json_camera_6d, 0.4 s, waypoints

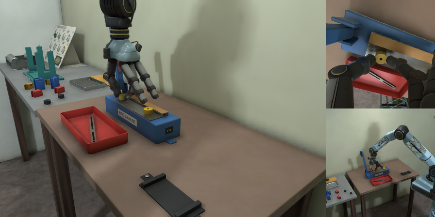R -137 -55 854, -1 93 36, 81 22 -54, 22, tips 0 -23 175, 30 115 165, 0 22 177, -30 118 163. Camera 355, 1 -93 -36
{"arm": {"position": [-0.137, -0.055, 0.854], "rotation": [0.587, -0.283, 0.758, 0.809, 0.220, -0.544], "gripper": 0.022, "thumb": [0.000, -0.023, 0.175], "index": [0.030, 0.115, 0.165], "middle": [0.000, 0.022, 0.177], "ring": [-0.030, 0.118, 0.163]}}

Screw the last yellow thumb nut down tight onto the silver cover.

{"arm": {"position": [-0.138, -0.055, 0.856], "rotation": [0.980, -0.059, 0.191, 0.199, 0.357, -0.912], "gripper": 0.007, "thumb": [0.000, -0.012, 0.171], "index": [0.030, 0.104, 0.172], "middle": [0.000, 0.002, 0.170], "ring": [-0.030, 0.105, 0.171]}}
